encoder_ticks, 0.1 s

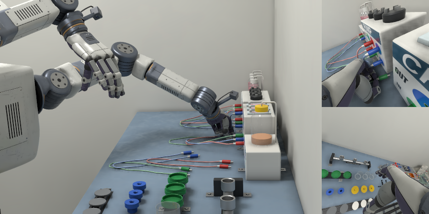R joints 124 8 -79 95 -92 101 -93, 443 75 345, 0 0 -100, 100 0 0, 96, tips 15 -12 123, 21 106 124, 4 106 125, -13 107 122, -28 104 102. L joints 37 100 -66 82 55 -59 129, 344 805 -4, 32 16 -93, 45 -89 0, 0, tips 18 -36 106, 19 -52 108, 6 -44 74, -10 -40 66, -21 -40 59. Torso joints 625. Base. Camera 1346 -791 614, -62 74 -25, 77 63 -5
3464,2136,1150,3132,1006,3196,991,96,15,-12,123,21,106,124,4,106,125,-13,107,122,-28,104,102,2470,3185,1293,2983,2673,1382,3521,0,18,-36,106,19,-52,108,6,-44,74,-10,-40,66,-21,-40,59,625,0,0,2048

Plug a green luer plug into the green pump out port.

3463,2133,1149,3127,1005,3195,989,96,15,-12,123,21,106,124,4,106,125,-13,107,122,-28,104,102,2470,3176,1296,2970,2681,1386,3501,0,18,-41,104,19,-48,106,6,-44,72,-10,-40,63,-21,-40,56,625,0,0,2048
